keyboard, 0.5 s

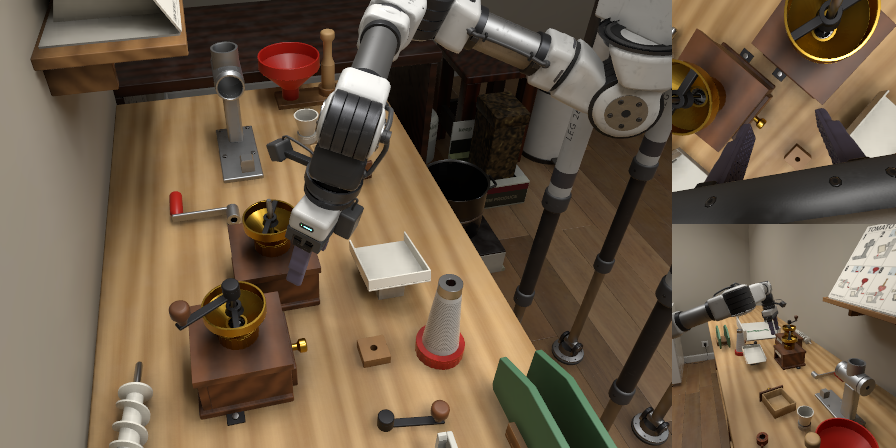R -38 566 582, -24 97 7, 40 4 91, 66. Camera 714, 0 66 75, 100 0 0

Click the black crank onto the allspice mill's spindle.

> d27 f18 s45 q34 j5 x10
